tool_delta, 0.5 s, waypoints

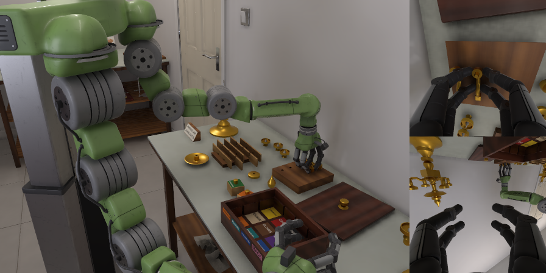R 209 491 560, 62 0 78, -78 0 62, 54, tips 18 -35 146, 18 35 147, -18 35 147, -18 -34 147. L 375 666 1156, 12 99 7, -88 14 -46, 17, tips 19 16 147, 18 -17 147, -18 -10 147, -18 12 147. Base. Camera 1495, -1 42 91, 100 2 0

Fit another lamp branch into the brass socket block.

R500500500501500501501t500500500i500500500m500501500r500500500 L499496472500500500483t500480491i500528486m500526485r500473485 B500500500
